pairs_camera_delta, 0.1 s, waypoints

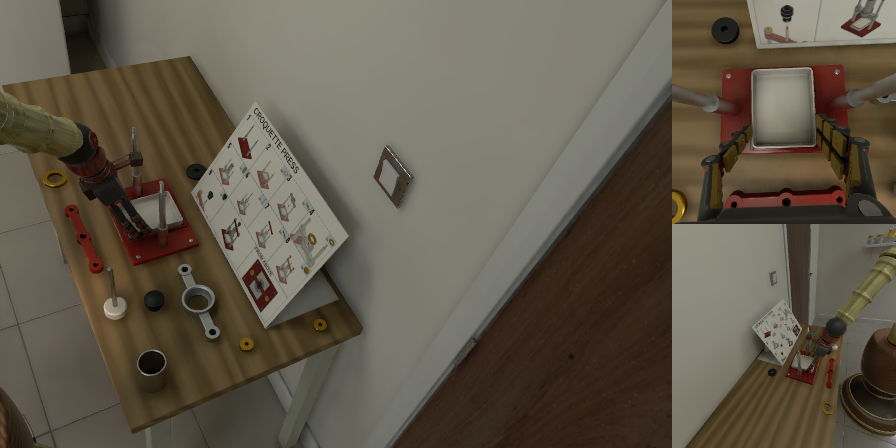R -468 -20 1380, 11 48 87, 50 73 -46, 99. Base. Camera 1944, 20 -62 -75

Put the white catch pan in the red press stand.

position x=+0 y=+1 z=+1 rotation rx=-0.1 ry=+0.1 rz=+0.5 grip=+11 | base forward=+0 left=+0 turn_left=+0.0
